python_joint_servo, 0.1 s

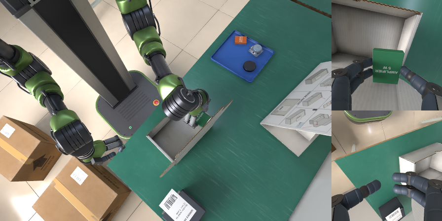R joints 1 -11 116 -16 -98 -84, 429 -205 126, 21 40 -89, 8 91 42, 20, tips 0 -19 129, 12 18 131, -12 18 130. L joints -22 16 83 -40 -109 -70, 557 109 127, 14 0 -99, -9 100 -1, 50, tips 0 34 145, 12 -33 146, -12 -33 146. Torso joints 687. Base. Camera 677 -83 846, -30 16 -94, 70 71 -11
right.servo_j([0.025, -0.192, 2.025, -0.282, -1.703, -1.474])
right.gripper.move(0.020)
right.move_thumb(0.000, -0.019, 0.129)
right.move_index(0.012, 0.018, 0.131)
right.move_middle(-0.012, 0.018, 0.130)
left.servo_j([-0.385, 0.282, 1.457, -0.704, -1.895, -1.216])
left.gripper.move(0.050)
left.move_thumb(0.000, 0.034, 0.145)
left.move_index(0.012, -0.033, 0.146)
left.move_middle(-0.012, -0.033, 0.146)
torso.move(0.687)
base.move(0.000, 0.000, 0.000)

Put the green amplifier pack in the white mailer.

left.servo_j([-0.440, 0.343, 1.233, -0.686, -1.771, -1.153])
left.gripper.move(0.035)
left.move_thumb(0.000, 0.025, 0.144)
left.move_index(0.012, -0.026, 0.145)
left.move_middle(-0.012, -0.026, 0.145)
